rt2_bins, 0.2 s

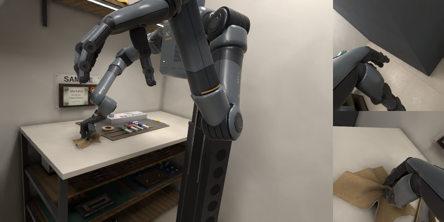R 406 -332 15, 1 -1 -100, 67 -74 1, 0, tips 18 43 120, 25 58 124, 6 58 124, -13 56 121. L 420 359 384, 1 0 -100, -100 0 -1, 96, tips 17 13 122, 29 -106 123, 6 -107 125, -18 -107 121. Base. Camera 502 704 402, -46 -87 -20, -89 44 11

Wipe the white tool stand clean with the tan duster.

0 128 128 130 128 128 128 255 128 128 128 128 127 128 128 128 128 128 126 128 128 128 128 128 128 128 0 128 128 128 128 128 128 128 128 128 128 128 128 128 128 128
